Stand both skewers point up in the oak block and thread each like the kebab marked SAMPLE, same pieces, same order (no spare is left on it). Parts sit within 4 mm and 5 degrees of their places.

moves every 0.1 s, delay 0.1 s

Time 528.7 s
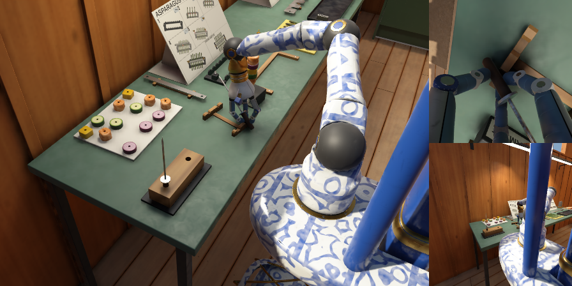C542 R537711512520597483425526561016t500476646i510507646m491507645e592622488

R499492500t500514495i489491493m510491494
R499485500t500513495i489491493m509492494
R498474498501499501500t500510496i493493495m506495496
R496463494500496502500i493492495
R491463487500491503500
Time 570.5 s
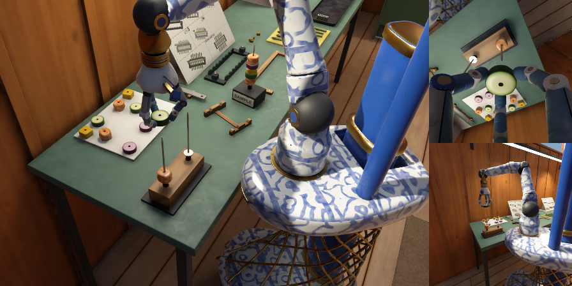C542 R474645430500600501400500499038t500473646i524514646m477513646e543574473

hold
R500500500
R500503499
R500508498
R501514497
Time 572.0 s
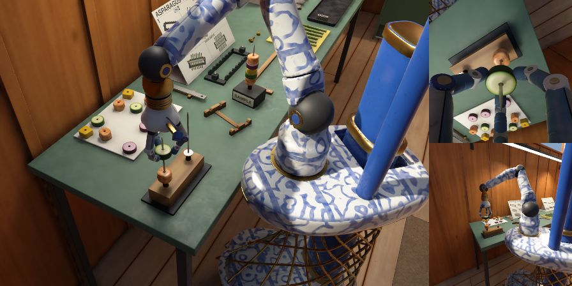C542 R474673429500600500400500498038t500473646i524514646m477513646e534578474

R501522500
R500512500
R500505500
hold
hold
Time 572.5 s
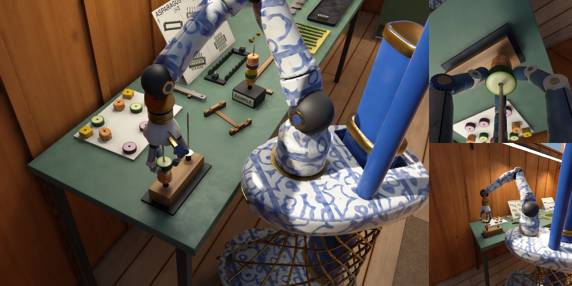C542 R474682429500600500400500498038t500473646i524514646m477513646e529581475

R500499500
hold
Rt500506498i491495497m508495497
R500499500t500502499i497498499m503498499
Rt500499500i501500500m499500500
R500498500t500499500i501501500m499501500
R500497500t500498500i501501500m499501500
R500493500t500498500i502501500m498501500
R500486500t500497500i503502500m497502500
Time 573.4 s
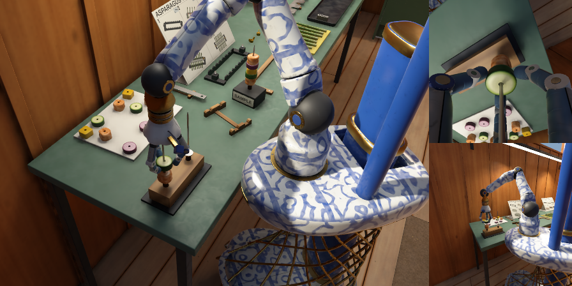C542 R474681429500600500400500498043t500471646i526515647m475514646e530581475

R500474500m497502500
R499463500t500498500m497502500
R499454502t500498500e519492499
R497450506500501500500m498501500e518493500
R492454518501502500500e516495503
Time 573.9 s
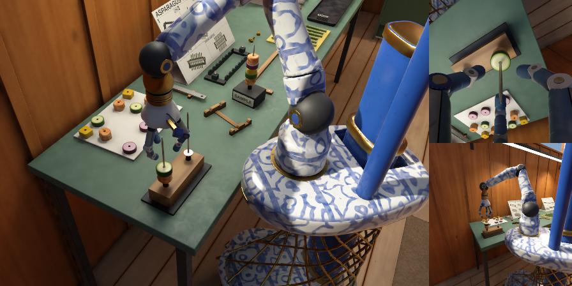C542 R474666429499600500400499498050t500467646i529517647m472516646e537577474

R487464530501502501500
R483480541501502501500
R480493548501503501500
R479503551502504501500
R480509551502504502500
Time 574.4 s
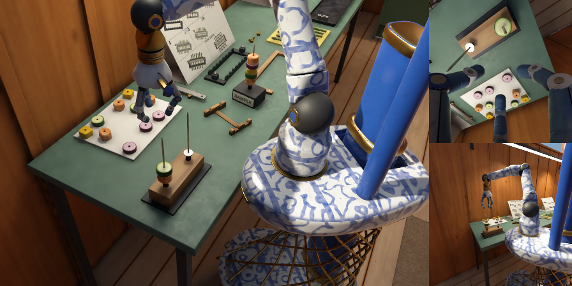C542 R468650445498600500400498502052t500466646i529517647m471517646e543577478

R480513549502503503500
R480515549502503503500
R480518548502503502500
R481520547502504502500
R481523546502504503500
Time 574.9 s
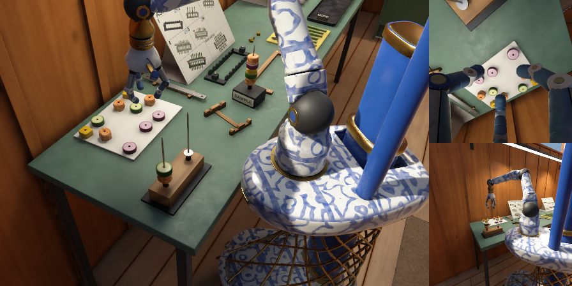C542 R458657472495600503400494508052t500466646i529517647m471517646e540584488

R482524545502503503500
R482526545502503503500
R481527544502503503500
R481527544502503502500
R482527544502504502500
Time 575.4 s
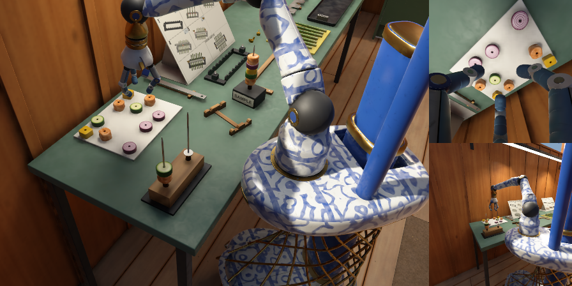C542 R449670496491599505401491514052t500466646i529517647m471517646e535595497

R482527544502504503500
R482527544502503503500
R481527544502503503500
R481527544502503503500
R481527544502503503500
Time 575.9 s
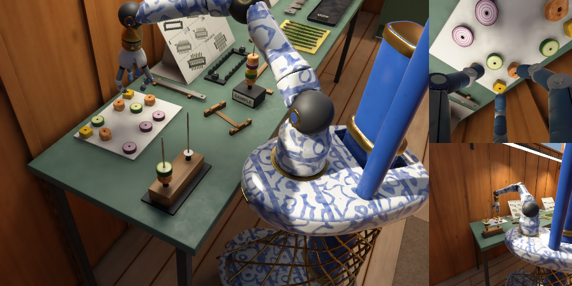C542 R440684520489599507403487520052t500466646i529517647m471517646e527609503

R481526543502503503500
R482524540503503503500
R484521535503503503500
R488515525
R492510516
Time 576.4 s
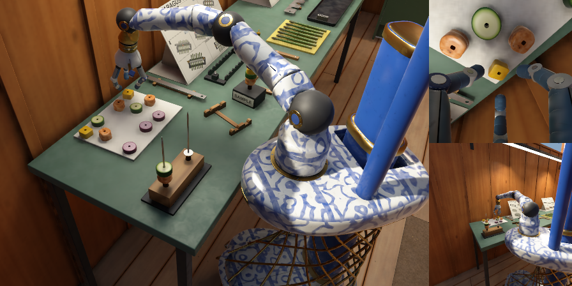C542 R432697541486598510405483525052t500466646i529517647m471517646e516628504

R496505508
hold
hold
hold
R500504499
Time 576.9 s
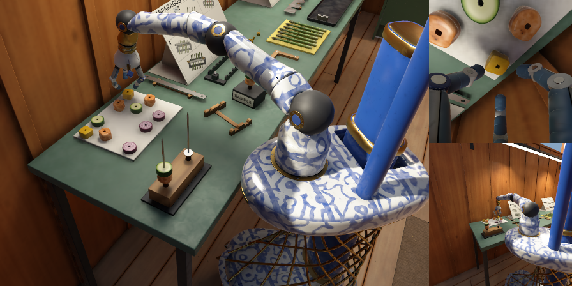C542 R430700546485598511405482526052t500466646i529517647m471517646e513632503

R500510499
R500518499
R500523499t500502500i498499500m502499500
R501520499501499500500t500508500i493496500m507496500
R501514499t500511500i490494500m510494500
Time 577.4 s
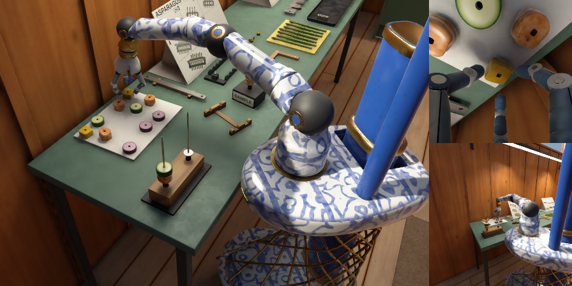C542 R430706546485598511405482526051t500467646i529517647m471517646e513635504

R500507500t500511500i490494500m510494500
Rt500502500i497498499m503498499
Rt500503498i493496496m507496496
Rt500507496i488493494m512494494
hold
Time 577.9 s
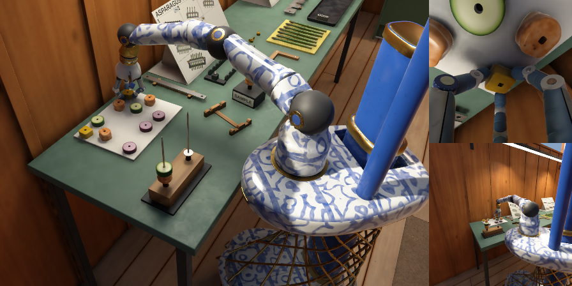C542 R430710545485598512405482525036t500475647i523513647m477513647e513637504

Ri489494495
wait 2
R500494500
R500486500
R501474499
R503465495500501500500
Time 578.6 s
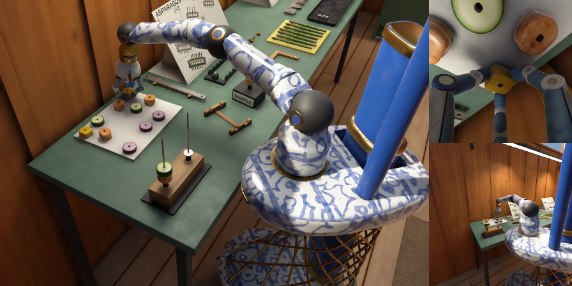C542 R430708545485598512405482525034t500475646i522512646m478512646e513635504

R507461484499502500500
R512463472499502500500
R517469463500502500500
R519475457499503500500
R520478454499503499500
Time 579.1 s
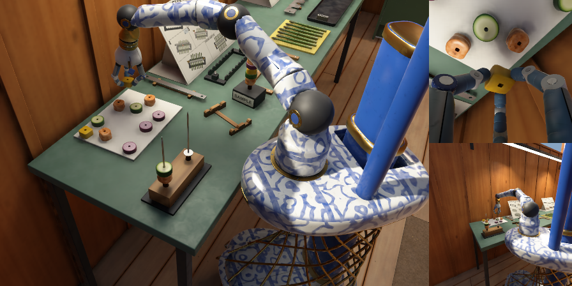C542 R435690535484598513406481527034t500475646i522512646m478512646e522618505

R520478454499503499500
R519477454499503499500
R519477454498503499500
R519478455498503500500
R519478455499503500500e514470481
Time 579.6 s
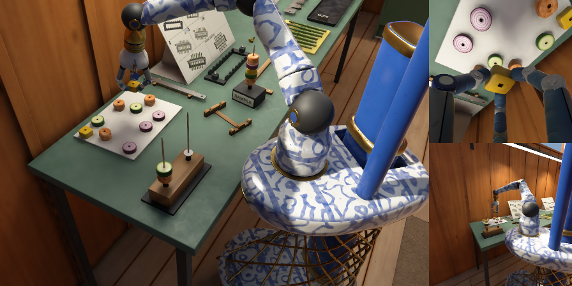C542 R444678511485598514407481532034t500475646i522512646m478512646e532600500

R519478455499503499500e513471478
R518478454
R518477454499502499500
R518477454499503499500
R519477454499503500500
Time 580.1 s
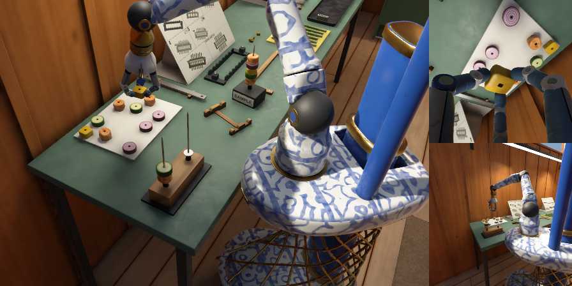C542 R453666487486598515409481536034t500475646i522512646m478512646e540585488

R519477455499503500500
R519477454499503499500
R518478454499503499500
R517479454499503499500
R518479454499503500500
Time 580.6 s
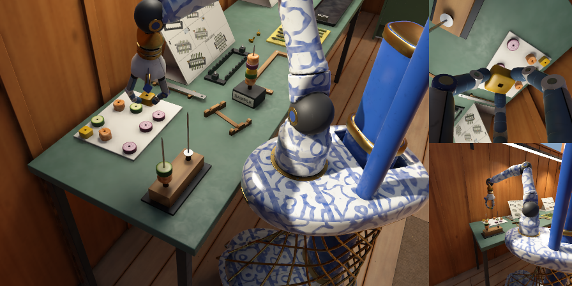C542 R462655463486598515411481542034t500475646i522512646m478512646e547574474

R519480453499503500500
R519482453499503499500e510491477
R517486456499502499500e506494481
R514489462499502499500e505495483
R511492472499502500500e504496487
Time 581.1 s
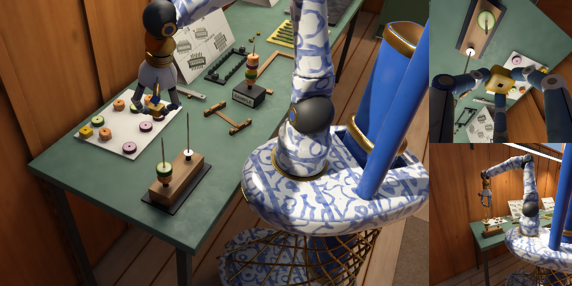C542 R471645438487598516413481546034t500475646i522512646m478512646e552568460

R507496482
R503498492
R501499497
Rt500507497i489495496m510494496
hold
